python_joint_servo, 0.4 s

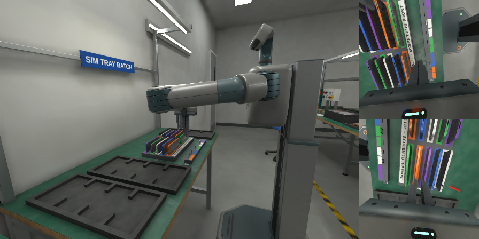R joints 92 26 -96 103 -90 84 -14, 584 -81 915, 1 0 -100, 100 1 1, 14. L joints 84 32 -85 125 87 -94 3, 468 105 923, 0 0 -100, -100 0 0, 2. Torso joints 681. Base. Camera 152 997 1193, 37 -91 -19, -93 -37 -2
right.servo_j([1.605, 0.462, -1.676, 1.803, -1.576, 1.472, -0.237])
right.gripper.move(0.014)
left.servo_j([1.463, 0.564, -1.482, 2.186, 1.515, -1.646, 0.049])
left.gripper.move(0.002)
torso.move(0.681)
base.move(0.000, 0.000, 0.000)

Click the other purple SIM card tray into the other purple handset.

right.servo_j([1.587, 0.461, -1.686, 2.185, -1.625, 1.475, 0.149])
left.servo_j([1.492, 0.499, -1.477, 1.753, 1.507, -1.638, -0.318])
left.gripper.move(0.000)
